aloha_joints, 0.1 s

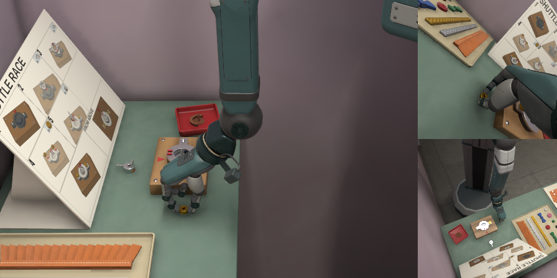R joints -34 94 87 -38 0, 447 285 15, 0 1 -100, 83 56 1, 5, tips 15 32 125, 15 61 126, 6 44 72. Torso joints 937. Base. Camera -212 913 861, 54 -59 -60, -75 -65 -4
[-0.602, 1.644, 1.517, -0.671, 0.005, 0.05, 0.015, 0.032, 0.125, 0.015, 0.061, 0.126, 0.006, 0.044, 0.072, 0.937, 0.000, 0.000, 0.000]

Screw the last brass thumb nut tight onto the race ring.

[-0.601, 1.620, 1.548, -0.674, 0.003, 0.00, 0.016, 0.043, 0.121, 0.017, 0.049, 0.122, 0.006, 0.044, 0.070, 0.937, 0.000, 0.000, 0.000]
